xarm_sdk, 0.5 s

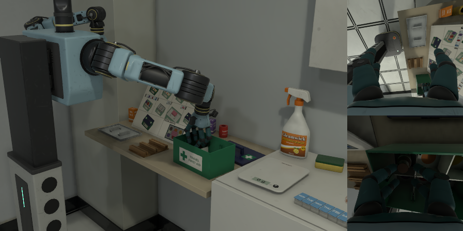R 462 -255 83, 0 18 -98, -6 -98 -17, 31, tips 19 -24 131, 19 24 131, -19 21 131, -19 -21 131. L 338 240 352, 0 0 -100, 98 -18 0, 112, tips 19 66 131, 19 -66 131, -19 -66 131, -19 66 131. Base. Camera -615 -1256 669, 65 69 -31, 73 -69 0
right.set_servo_cartesian([462.0, -255.2, 82.7, -169.9, 0.5, -3.7])
right.set_gripper_position(239)
right.move_thumb(18.6, -23.6, 130.9)
right.move_index(18.6, 24.1, 131.5)
right.move_middle(-18.6, 20.9, 131.0)
right.move_ring(-18.6, -21.0, 130.7)
left.set_servo_cartesian([337.8, 240.5, 352.1, 179.8, 0.2, 79.8])
left.set_gripper_position(850)
left.move_thumb(18.6, 66.1, 131.0)
left.move_index(18.6, -66.1, 131.0)
left.move_middle(-18.6, -66.1, 131.0)
left.move_ring(-18.6, 66.1, 131.0)
base.move(0.0, 0.0, 0.0)

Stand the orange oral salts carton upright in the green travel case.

right.set_servo_cartesian([462.4, -256.2, 107.1, -170.3, 0.9, -4.2])
right.set_gripper_position(229)
right.move_thumb(18.6, -23.9, 130.9)
right.move_index(18.6, 22.5, 130.6)
right.move_middle(-18.6, 22.9, 131.1)
right.move_ring(-18.6, -23.0, 130.7)
left.set_servo_cartesian([355.2, 247.1, 335.6, 179.7, -0.3, 68.3])
left.set_gripper_position(705)
left.move_thumb(18.6, 54.1, 131.1)
left.move_index(18.6, -54.1, 131.0)
left.move_middle(-18.6, -54.1, 131.0)
left.move_ring(-18.6, 54.1, 131.0)
base.move(0.0, -0.1, 0.0)
